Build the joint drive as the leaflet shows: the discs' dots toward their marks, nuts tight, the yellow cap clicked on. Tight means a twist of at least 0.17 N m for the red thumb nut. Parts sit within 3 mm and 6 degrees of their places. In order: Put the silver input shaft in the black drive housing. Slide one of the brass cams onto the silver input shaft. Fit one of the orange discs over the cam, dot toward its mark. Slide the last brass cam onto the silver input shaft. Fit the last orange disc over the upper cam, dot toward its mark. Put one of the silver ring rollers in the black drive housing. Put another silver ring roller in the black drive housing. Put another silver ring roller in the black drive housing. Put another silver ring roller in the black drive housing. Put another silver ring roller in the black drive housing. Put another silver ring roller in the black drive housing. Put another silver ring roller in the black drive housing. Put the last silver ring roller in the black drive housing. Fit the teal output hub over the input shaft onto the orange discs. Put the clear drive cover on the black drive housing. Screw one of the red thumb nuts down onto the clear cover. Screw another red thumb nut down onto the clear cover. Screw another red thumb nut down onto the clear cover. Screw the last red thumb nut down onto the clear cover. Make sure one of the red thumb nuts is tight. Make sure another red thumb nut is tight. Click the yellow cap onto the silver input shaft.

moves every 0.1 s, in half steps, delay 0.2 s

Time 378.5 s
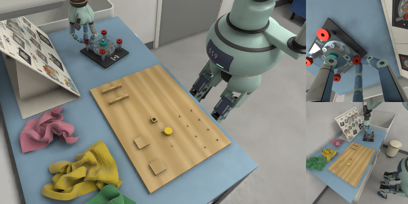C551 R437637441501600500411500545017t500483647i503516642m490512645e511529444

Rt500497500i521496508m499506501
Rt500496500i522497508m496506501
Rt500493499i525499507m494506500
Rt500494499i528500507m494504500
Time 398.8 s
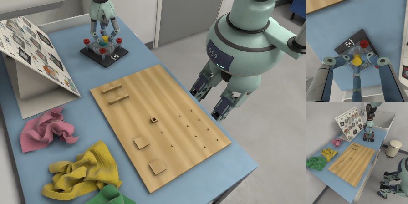C551 R455630438500600500403500523021t500481646i516509646m484509646e524512442

R497510506
hold
Rt500509496i489495495m510493495
hold
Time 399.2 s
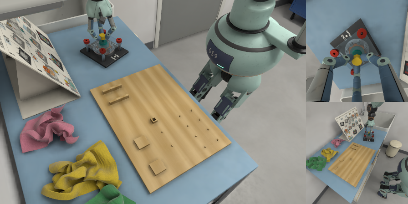C551 R453632443500600500403500523021t500481646i516509646m484509646e521515445

R500500500500498500500
R498504501
R499506503
R499506503
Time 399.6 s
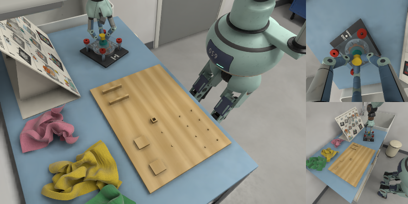C551 R453632443500600500402500522021t500482646i516509646m484509646e521515444

hold
R499502498
hold
hold
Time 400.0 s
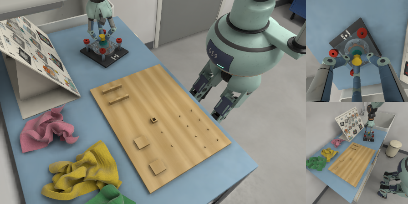C551 R452633443500600500402500522021t500482646i516509646m484509646e520516445

R502500499
R503500501
R501500502
R498504501
hold
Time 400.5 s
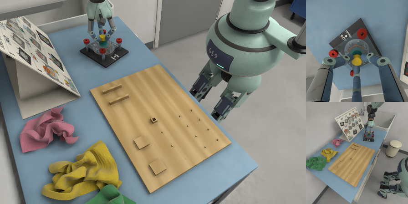C551 R453633443500600500402500522021t500482646i516509646m484509646e520516444

R500504500
hold
hold
Ri490494495m510495495
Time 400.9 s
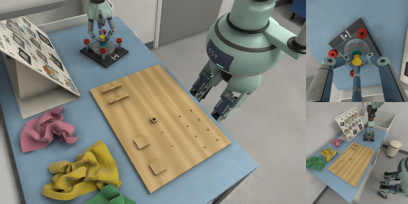C551 R452634443500600500402500522021t500482646i516509646m484509646e520516445

hold
R500504500
R500508500
R500510500
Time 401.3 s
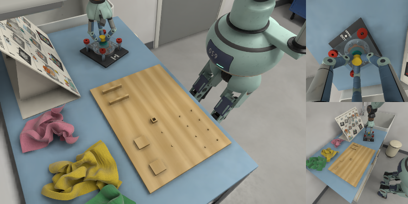C551 R453634443500600500402500522021t500482646i516509646m484509646e520516445

R500510500
R500510500
R500514500
hold
